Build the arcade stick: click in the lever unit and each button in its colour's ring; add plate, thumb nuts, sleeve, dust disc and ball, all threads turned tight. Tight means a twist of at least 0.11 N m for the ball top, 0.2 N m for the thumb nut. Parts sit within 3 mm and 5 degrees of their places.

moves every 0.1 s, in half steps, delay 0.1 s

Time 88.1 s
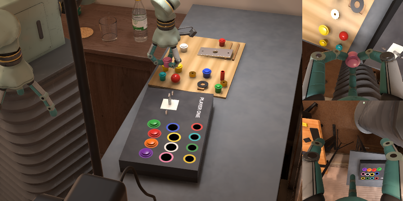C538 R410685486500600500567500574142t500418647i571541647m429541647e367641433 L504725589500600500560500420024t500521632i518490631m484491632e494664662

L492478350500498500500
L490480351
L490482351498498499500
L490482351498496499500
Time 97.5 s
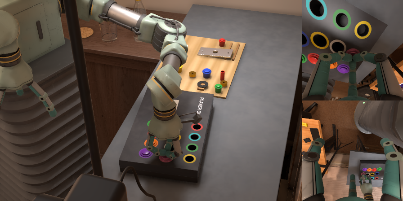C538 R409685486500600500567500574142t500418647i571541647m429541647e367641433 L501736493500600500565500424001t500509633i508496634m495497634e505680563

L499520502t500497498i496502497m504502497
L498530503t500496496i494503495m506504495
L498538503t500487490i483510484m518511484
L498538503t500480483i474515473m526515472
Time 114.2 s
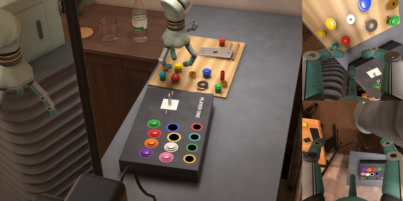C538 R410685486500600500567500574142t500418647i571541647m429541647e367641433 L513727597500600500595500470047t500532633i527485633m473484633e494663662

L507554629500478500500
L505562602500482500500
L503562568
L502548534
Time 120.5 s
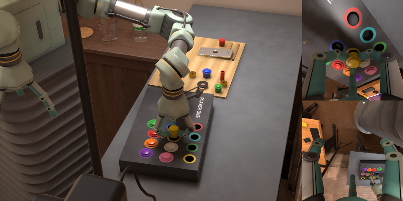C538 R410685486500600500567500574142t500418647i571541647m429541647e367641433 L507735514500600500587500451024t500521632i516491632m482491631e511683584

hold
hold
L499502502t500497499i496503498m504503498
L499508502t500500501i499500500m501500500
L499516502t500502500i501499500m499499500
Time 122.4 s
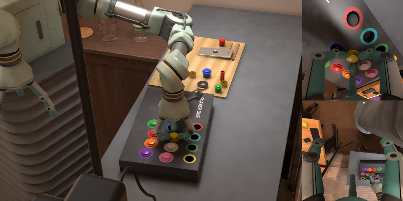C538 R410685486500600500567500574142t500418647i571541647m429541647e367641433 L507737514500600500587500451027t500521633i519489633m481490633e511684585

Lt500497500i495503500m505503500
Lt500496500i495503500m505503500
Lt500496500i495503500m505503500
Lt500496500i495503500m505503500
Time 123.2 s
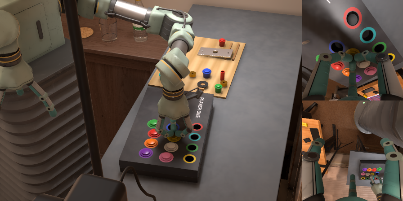C538 R410685486500600500567500574142t500418647i571541647m429541647e367641433 L507736514500600500587500451003t500512632i507496633m492496633e511683584

L499514502t500495500
L498524503t500495500
L498534503t500498498i496502497m504502497
L498540503t500498498i494503497m505503497
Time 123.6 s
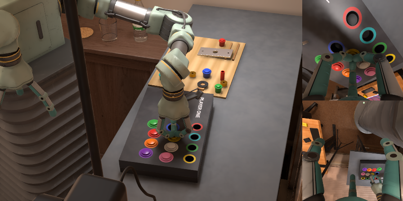C538 R409685486500600500567500574142t500418647i571541647m429541647e367641433 L507737514500600499587499451000t500508633i507497634m493496634e511684584

L498540503t500490492i484509487m516509487
Lt500483486i475513476m524514476
Lt500479483i471515469m528516469
hold
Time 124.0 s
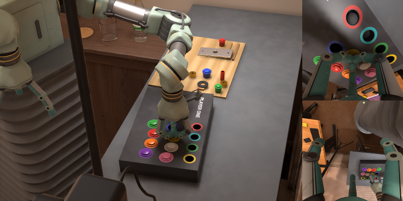C538 R409685486500600500567500574142t500418647i571541647m429541647e367641433 L507738514501600499587499451000t500507630i506498630m495497630e511685584

Lm527516470
L499528504t500481484i472515471m527516471
L499510504t500490491i481510482m517510482
L499488504t500508500i502498497m496498497
L501472508t500523503i519488502m480488502
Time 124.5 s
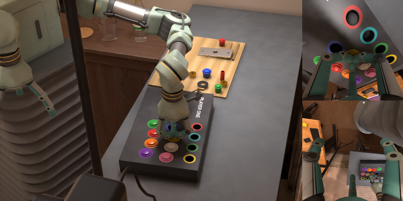C538 R409685486500600500567500574142t500418647i571541647m429541647e367641433 L507738514500600499587499451000t500507630i506498630m495497630e511685584

L505458516t500524504i521487503m478487503
L511448549500502500500
L521450581500506500500
L533460611t500502500i503498500
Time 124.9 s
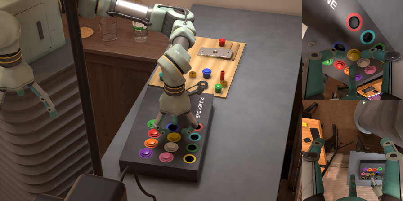C538 R410685485500600500567500574142t500418647i571541647m429541647e367641433 L508733517500600500587500450043t500530633i525486633m475485633e512681586

L541470627500508500500
L546482634500506500500
L548488635500508500500
L547494637500508500500
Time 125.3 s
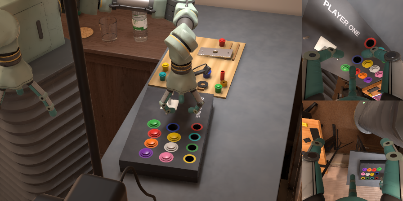C538 R410685486500600500567500574142t500418647i571541647m429541647e367641433 L515728536500600500585500447046t500532633i527485633m473484633e515677604

L545494635500508500500
L544498637502506501500
L545500635502506501500
L545502635502506501500
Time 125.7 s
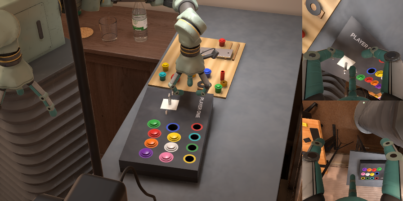C538 R410685486500600500567500574142t500418647i571541647m429541647e367641433 L523728558500600500583500444046t500532633i527485633m473484633e512673626

L545502635501508498500
L545506635501508498500
L543510634501508498500
L545514632500506500500
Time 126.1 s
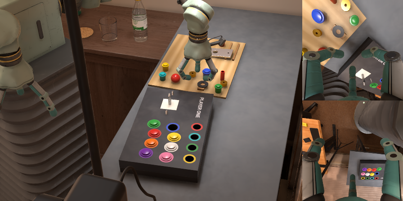C538 R410685486500600500567500574142t500418647i571541647m429541647e367641433 L530729579500600500580500440046t500532633i527485633m473484633e506669644

L543522631500506500500
L541534624500506500500
L536546611501506498500
L525550579
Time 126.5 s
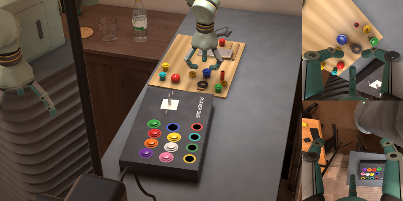C538 R410685486500600500567500574142t500418647i571541647m429541647e367641433 L537733600500600500578500437046t500532633i527485633m473484633e498666656

L513546548
L504532521
L500518507
hold
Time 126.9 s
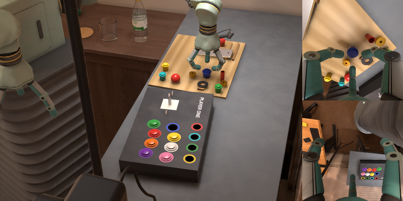C538 R410685486500600500567500574142t500418647i571541647m429541647e367641433 L540741608500600500577500436046t500532633i527485633m473484633e495665660

hold
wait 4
L497496498
L495496496
hold
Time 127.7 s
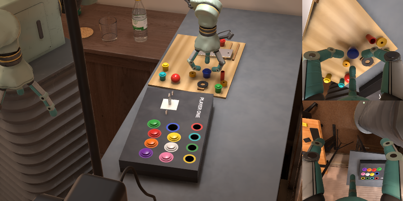C538 R410685486500600500567500574142t500418647i571541647m429541647e367641433 L540741608500600500577500436046t500532633i527485633m473484633e495665660

hold
hold
L497496500500496500500
L497496500500490500500
L497496500500480500500
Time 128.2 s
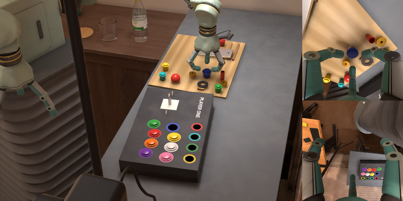C538 R410685486500600500567500574142t500418647i571541647m429541647e367641433 L540741608500600500577500437046t500532633i527485633m473484633e495665660

L497496500500470500500
L497496500498462499500
L497496500498456499500
L497496500500454500500
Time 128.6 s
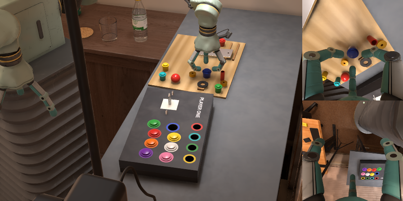C538 R410685486500600500567500574142t500418647i571541647m429541647e367641433 L540741608500600500585500448046t500532633i527485633m473484633e495665660

L497496500500454500500
L497498500500454500500
L497498500500454500500
L497498500500454500500
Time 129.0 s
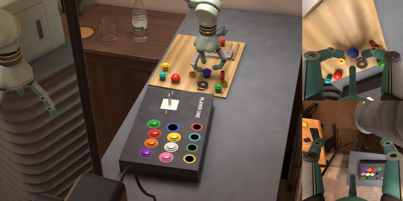C538 R410685486500600500567500574142t500418647i571541647m429541647e367641433 L540741608500600500596500471046t500532633i527485633m473484633e495665660

L497496500500458500500
L497496500500466500500
L497496500500476500500
L497498500500486500500
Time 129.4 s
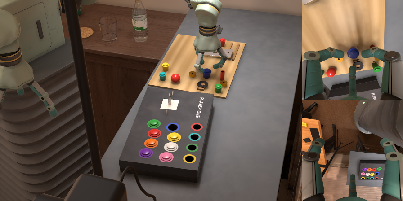C538 R410685486500600500567500574142t500418647i571541647m429541647e367641433 L540741608500600500600500492046t500532633i527485633m473484633e495665660

hold
hold
hold
L499524502t500497500i496502500m504502500
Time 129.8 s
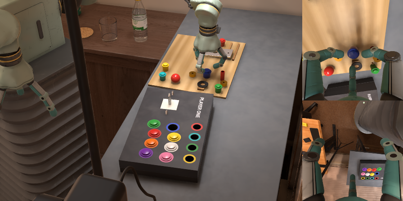C538 R410685486500600500567500574142t500418647i571541647m429541647e367641433 L540741608500600500600500500046t500532633i527485633m473484633e495666660

L499546502t500496500m504503500
L499550502i496502500m504503500
L499534502t500494500i496502500m504503500
Lt500494500i496502500m504502500
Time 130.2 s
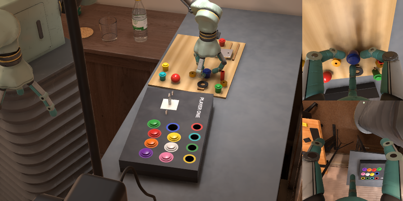C538 R410685486500600500567500574142t500418647i571541647m429541647e367641433 L540748608499600500600501500038t500528633i523487633m477487633e496667659

Li496502500m505502500
Lt500497500i496503500m505502500
L496494499t500497500i496503500m504503500
L495482496t500500499i496503500m502502500
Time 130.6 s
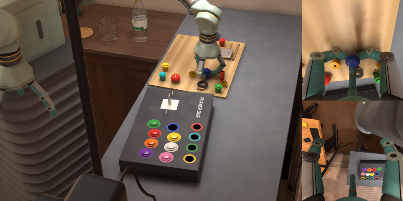C538 R410685486500600500567500574142t500418647i571541647m429541647e367641433 L540749608500600500600500500028t500523633i519489633m481489633e496668659

L493464490t500499498i497501498m503502498
L482444464t500496496i494503495m507504495
L470432434501504498500t500494496i491504493m510505493
L457432402501506498500i492504495
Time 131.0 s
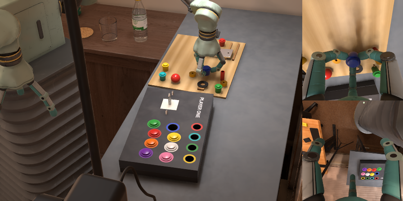C538 R410685486500600500567500574142t500418647i571541647m429541647e367641433 L539744606500600500600500500025t500522632i517490632m483490632e496667659

L450440384500508500500t500495498m508504495
L446450373500508500500
L446458370500508500500
L443464368500508500500
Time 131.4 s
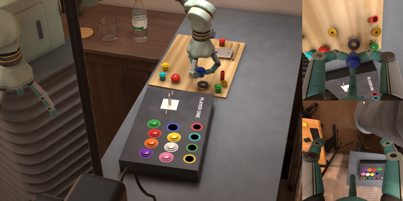C538 R410685486500600500567500574142t500418647i571541647m429541647e367641433 L532735588500600500600500496024t500522632i517490631m483491631e500669653

L443468368500508500500
L443470368500508500500e548516388
L444472366500508500500
L442474365500508500500
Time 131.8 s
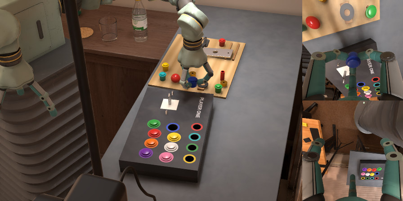C538 R410685486500600500567500574142t500418647i571541647m429541647e367641433 L523730567500600500600500492024t500522632i517490631m483491631e508673638

L442478365500508500500
L442484365499508502500
L443490368500508500500
L443504371500508500500
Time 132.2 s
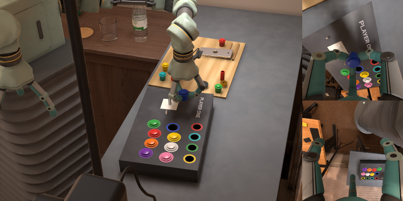C538 R410685486500600500567500574142t500418647i571541647m429541647e367641433 L515727545500600500599500487024t500522632i517490631m483491631e514674618

L447516379498508499500
L459532408
L473540444
R498498503 L487538475
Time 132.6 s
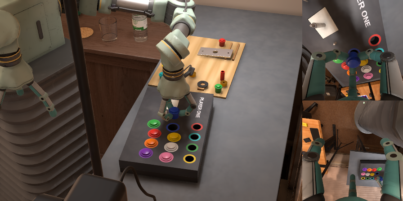C538 R410685486500600500567500574142t500418647i571541647m429541647e367641433 L507730527500600500599500484024t500522632i517490631m483491631e514677598

L493530492
hold
L499508502
hold
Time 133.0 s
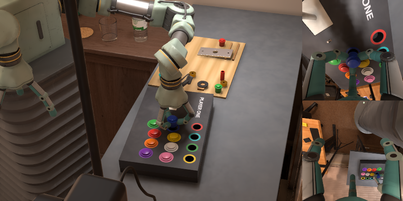C538 R410685486500600500567500574142t500418647i571541647m429541647e367641433 L506735525500600500599500483024t500522632i517490631m483491631e513681595

hold
hold
Li493505497
hold
hold
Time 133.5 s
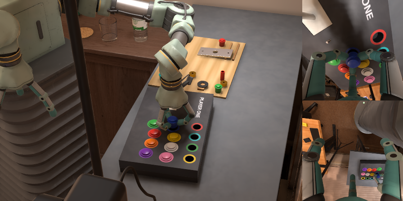C538 R410685486500600500567500574142t500418647i571541647m429541647e367641433 L506735525500600500599500483024t500522632i517491631m483491631e513681595

L499496504
hold
hold
L499498502
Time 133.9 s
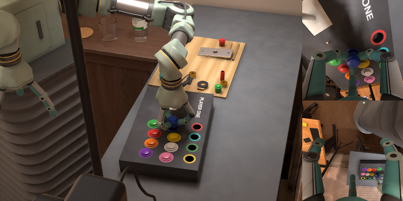C538 R410685486500600500567500574142t500418647i571541647m429541647e367641433 L506735525500600500599500484024t500522632i517491632m483491631e513681595

L499498502
hold
Li493504495m507505496
L499500502t500498499i496502498m504502498
L497506500t500499500i499500500m501500500
L497512500t500501500i501499500m499499500
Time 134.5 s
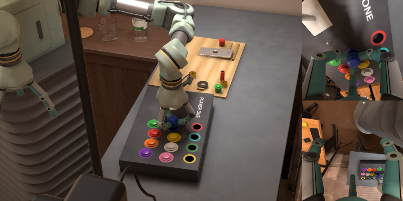C538 R410685486500600500567500574142t500418647i571541647m429541647e367641433 L507736525500600500599500483025t500522632i518491632m483491632e513681595

L497520500t500503500i502499500m498499500
L499518502t500504500i503498500m497498500
L498512503t500504500i503499500
Lt500501500m498499500
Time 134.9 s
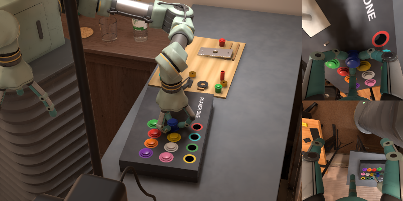C538 R410685486500600500567500574142t500418647i571541647m429541647e367641433 L506739525500600500599500484031t500525632i520489632m481489632e513683595

Li502499500m498499500
Li502498500m498499500
hold
Lt500501500
Lm499499500
Lt500495500i496502500m503502500
L500486500m504502500
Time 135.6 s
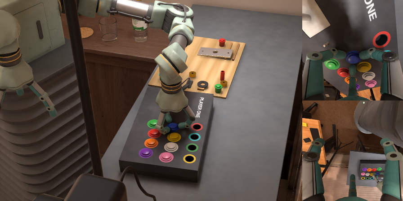C538 R410685486500600500567500574142t500418647i571541647m429541647e367641433 L506739525500600500599500484036t500526632i523487633m478487632e513683596

L500476500i496502500
L500474500t500502500i496502500m504502500
Li496502500m504502500
Li496502500m504502500
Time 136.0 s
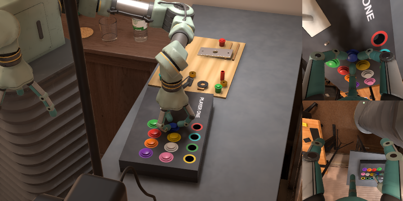C538 R410685486500600500567500574142t500418647i571541647m429541647e367641433 L507737525500600500599500483027t500522632i519489633m482489632e513682595

Li496502500m504502500
Li496502500m504503500
Li496502500m504503500
Li496503500m504503500
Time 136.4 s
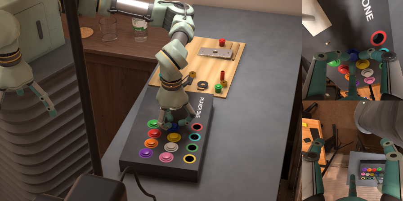C538 R410685486500600500567500574142t500418647i571541647m429541647e367641433 L507736525500600500599500483022t500525632i514492633m486492632e513681595

Li496503500m504502500
L497500500i496503500m504502500
L497502500i495502500m504502500
L497510500i495502500m504502500
